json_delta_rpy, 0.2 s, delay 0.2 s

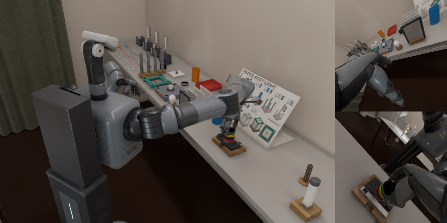R 556 -343 106, 1 1 -100, -96 28 -1, 43, tips 17 17 123, 26 77 124, 6 76 124, -14 43 57. L 457 207 170, 0 0 -100, -100 0 0, 96, tips 17 13 122, 29 -106 123, 6 -107 125, -18 -107 121. Base. Camera -591 -727 902, 72 47 -51, 55 -84 0

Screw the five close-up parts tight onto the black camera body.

{"right": {"position": {"x": 0.5, "y": 0.1, "z": -0.1}, "rotation": {"roll": 0.1, "pitch": 0.0, "yaw": -14.9}, "grip": 0.30}}
